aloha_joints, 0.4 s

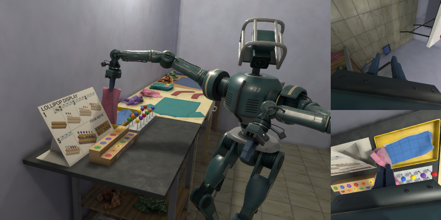R joints -45 124 11 35 -46 82 23, 437 -695 242, 9 -8 -99, -87 -49 -4, 3. L joints 95 65 -89 141 62 -83 -12, 410 217 181, 57 0 -82, 82 1 57, 28. Torso joints 353. Base. Camera 1264 635 659, -66 -68 -33, -73 68 7
[1.664, 1.142, -1.562, 2.459, 1.076, -1.450, -0.216, 0.26, -0.790, 2.170, 0.193, 0.615, -0.798, 1.437, 0.403, 0.03, 0.353, 0.000, 0.000, 0.000]

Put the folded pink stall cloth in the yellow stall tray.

[1.664, 1.141, -1.562, 2.459, 1.076, -1.450, -0.216, 0.26, -0.632, 2.056, 0.119, 0.745, -0.868, 1.353, 0.405, 0.05, 0.353, 0.000, 0.000, 0.000]
